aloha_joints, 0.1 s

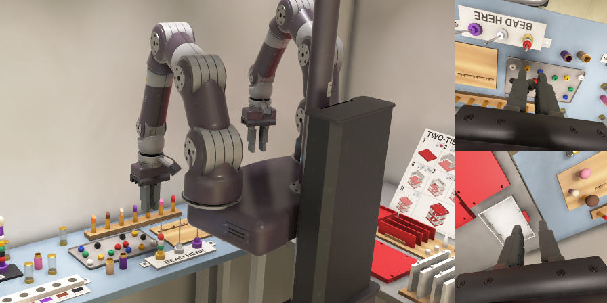R joints 24 10 40 94 0 36 0, 386 -337 240, -1 0 -100, 41 91 0, 26. L joints -20 30 32 97 -1 21 13, 406 66 153, 1 0 -100, 13 99 0, 17. Torso joints 811. Base. Camera -883 1168 902, 64 -69 -33, -72 -69 5
[-0.343, 0.519, 0.553, 1.702, -0.010, 0.361, 0.227, 0.18, 0.427, 0.179, 0.699, 1.645, 0.000, 0.624, -0.004, 0.27, 0.811, 0.000, 0.000, 0.000]

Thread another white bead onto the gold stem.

[-0.394, 0.454, 0.598, 1.795, 0.008, 0.297, 0.248, 0.11, 0.427, 0.179, 0.699, 1.645, 0.000, 0.623, -0.004, 0.27, 0.811, 0.000, 0.000, 0.000]
